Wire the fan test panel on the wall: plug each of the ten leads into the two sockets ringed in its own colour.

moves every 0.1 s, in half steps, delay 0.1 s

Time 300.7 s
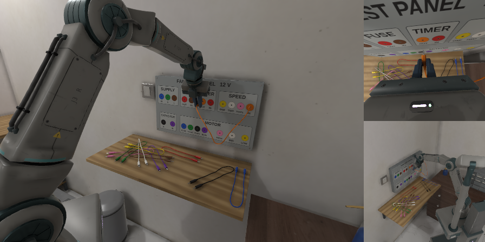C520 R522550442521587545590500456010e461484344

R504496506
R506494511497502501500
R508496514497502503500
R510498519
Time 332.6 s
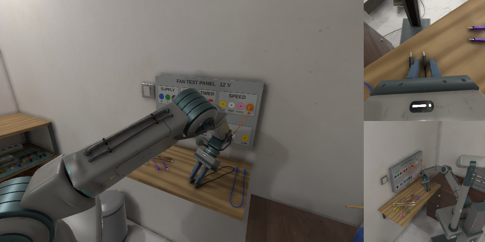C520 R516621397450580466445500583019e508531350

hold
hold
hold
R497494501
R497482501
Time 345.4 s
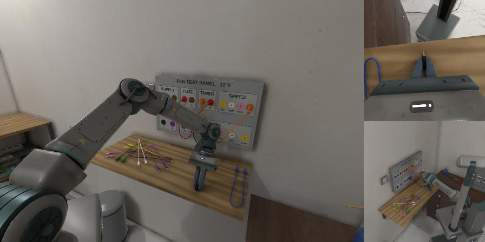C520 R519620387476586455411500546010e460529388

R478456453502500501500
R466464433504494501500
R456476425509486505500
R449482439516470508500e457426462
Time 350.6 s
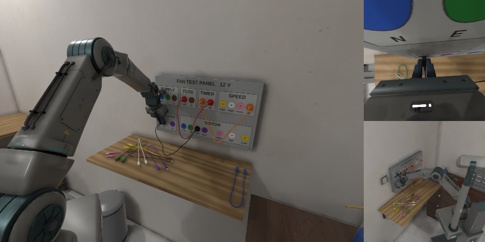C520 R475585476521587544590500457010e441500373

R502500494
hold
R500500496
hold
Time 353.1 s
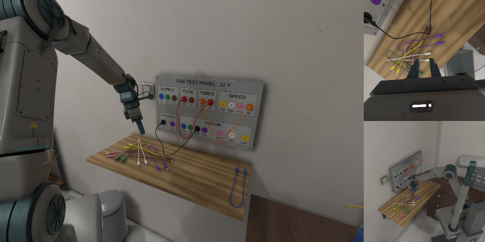C520 R457582430524597510523505403026e425482349

R483570444484594498500
R483570444483594493500
R482568446484592487500e450552556
R485566451483590483500e449562560
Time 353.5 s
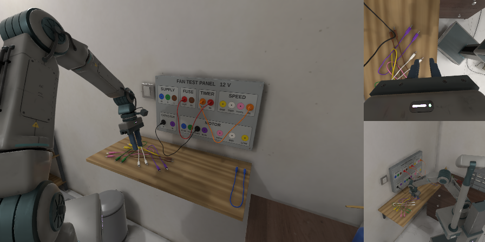C520 R454596419523596482457494410026e417489359

R492562477483586478500
R507556509484578475500
R523546545487558478500
R532534566492536486500
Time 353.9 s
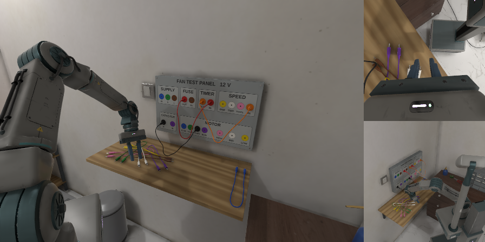C520 R453608416521588458414497450026e408505374

R533524569497518492500
R529516557499506497500
R517508534
hold
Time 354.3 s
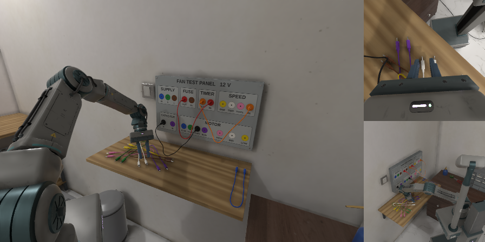C520 R460613429520586453408500461026e413521386

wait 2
R500500500
hold
R500500500
R501502503498500499500
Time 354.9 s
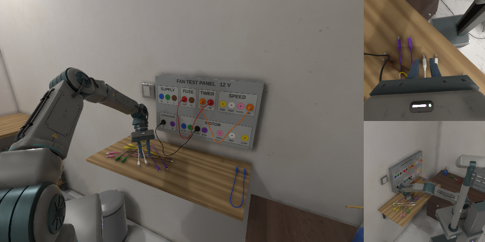C520 R460613430520586453408500460026e414522387

R501508503
R500518504496500499500
R499526504496500499500
R499530502496500499500
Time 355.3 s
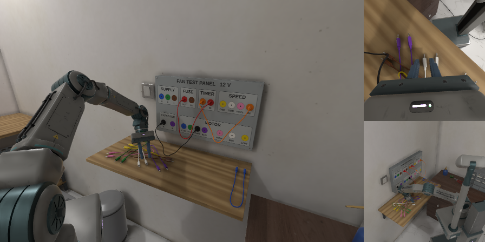C520 R460615431521585452408500460026e414524389

R500530500
R500522500
R500512500
R500506500
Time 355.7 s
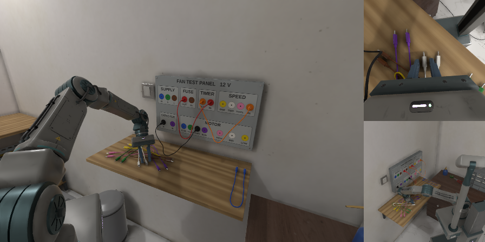C520 R460620431521584451408500460026e414529391

hold
R500506500500500500474
hold
hold
hold
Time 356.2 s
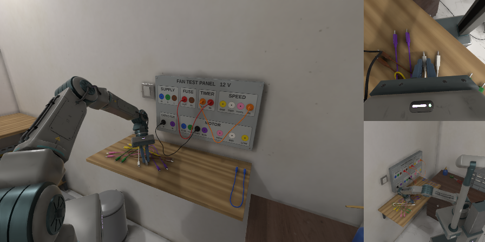C520 R460620431521584451408500461011e414529391

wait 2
R501494498
R498482495
R489462479
R481452460
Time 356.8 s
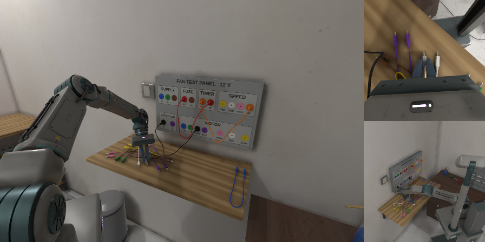C520 R460618431521584451408500461010e414528390

R477454450502496501500
R476462456503490503500
R483458483507478509500
R490446513511466515500
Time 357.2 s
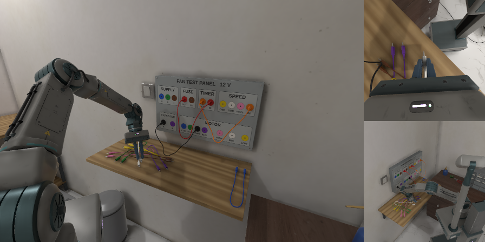C520 R455609422522586454410499456010e409515382

R493426540514450518500
R492406553518438520500
R489388562521430517500
R488378568520428514500
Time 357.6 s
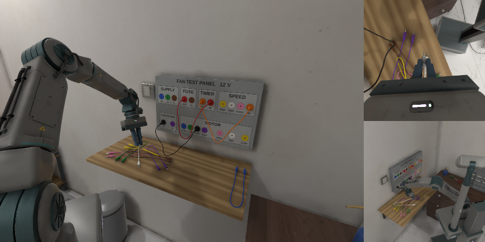C520 R453593430524593473434495425010e412503373

R484374573520426510500
R486374574519424505500
R485372571522424500500
R485372571521424495500
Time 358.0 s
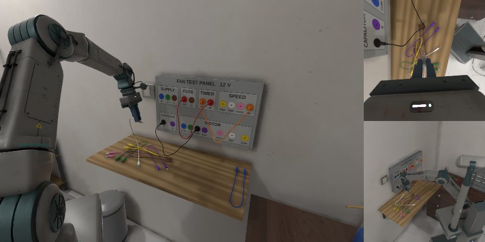C520 R450567445526597500482505402010e417492362

R482372573521426491500
R482372574520426486500
R481372572522428481500
R481370572522428476500
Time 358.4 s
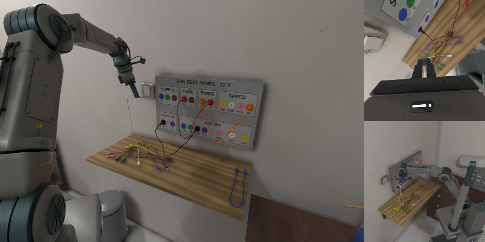C520 R447540461525593528535518408010e422487357

R481370570522430472500
R479374569523432468500
R479382565525436464500
R480390557523440464500
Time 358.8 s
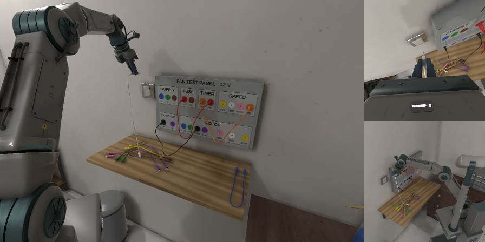C520 R443514475523581554578518440010e425488358

R484412547519450467500
R488434536515462472500
R492458521512476479500
R496476509507486488500
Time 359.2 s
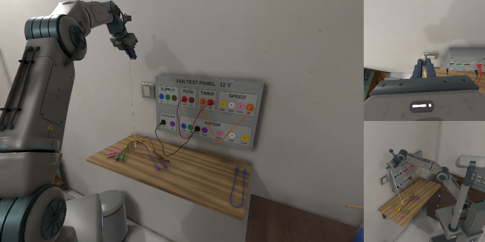C520 R440497484520569570595503470010e427490362

hold
R499498502
hold
hold
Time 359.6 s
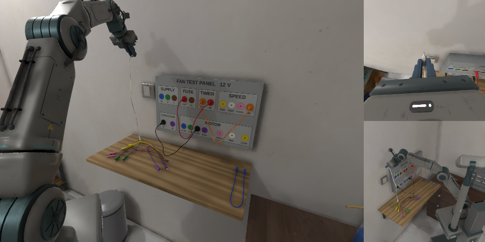C520 R439495485519567572597500474010e427490362

hold
hold
hold
hold
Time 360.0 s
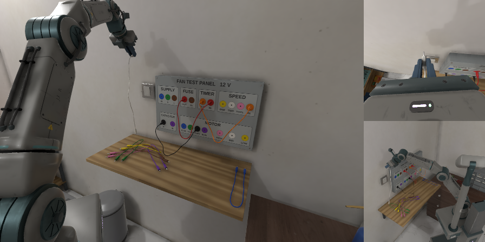C520 R439495485519567572597500474010e427490362

hold
hold
hold
hold
